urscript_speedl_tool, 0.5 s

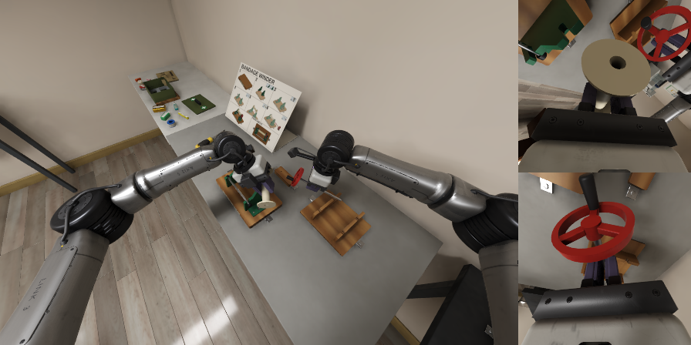R 179 478 316, -7 100 4, 40 -1 92, 7. L 22 450 289, 57 79 -22, 80 -59 -5, 23. Base. Head -1 52. Camera 631, 0 79 61, 100 0 0

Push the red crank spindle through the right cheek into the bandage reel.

speedl(in_tool([0.019, -0.060, -0.001, -0.05, 0.03, -1.19]), a=5) # right
rq_move(255) # right
speedl(in_tool([0.131, -0.073, -0.069, 0.26, 0.20, -1.05]), a=5) # left
rq_move(207) # left
set_base([0.000, 0.000, 0.000])
set_head([0.00, 0.00])
